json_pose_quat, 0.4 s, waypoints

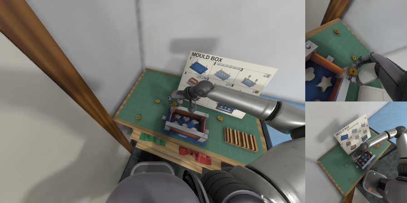R 450 -126 870, 0 -1 -100, 57 82 -1, 20, tips 13 22 104, 20 53 105, 6 55 105, -9 36 47. Base. Head 0 54. Camera 123 -2 1352, 58 0 -81, 0 -100 0
{"arm": {"position": [0.450, -0.126, 0.870], "rotation": [0.003, 0.301, 0.954, -0.005], "gripper": 0.020, "thumb": [0.013, 0.022, 0.104], "index": [0.020, 0.053, 0.105], "middle": [0.006, 0.055, 0.105], "ring": [-0.009, 0.036, 0.047]}, "base": [0.000, 0.000, 0.000], "head": [-0.001, 0.949]}

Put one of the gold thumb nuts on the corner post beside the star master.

{"arm": {"position": [0.451, -0.125, 0.869], "rotation": [0.001, 0.462, 0.887, -0.006], "gripper": 0.005, "thumb": [0.014, 0.033, 0.101], "index": [0.019, 0.047, 0.103], "middle": [0.005, 0.050, 0.103]}}
